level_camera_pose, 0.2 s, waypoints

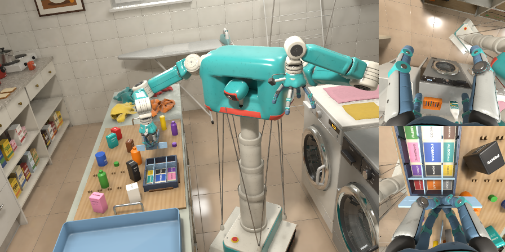R -292 847 1416, 0 100 -1, -74 1 67, 2, tips 0 -7 122, 8 0 122, 0 8 122, -8 0 122. L 324 574 1155, 0 100 0, -86 0 52, 126, tips 0 73 123, 73 0 123, 0 -73 123, -73 0 123. Base. Camera 996, -6 47 88, 99 12 0
R427712604500600499426501567002t500500500i500500500m500500500r500500500 L581644539500600500414500552126t500500500i500500500m500500500r500500500 B500500500

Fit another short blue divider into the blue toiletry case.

R432715595500600498426501567000t500527478i465500466m499465465r537500464
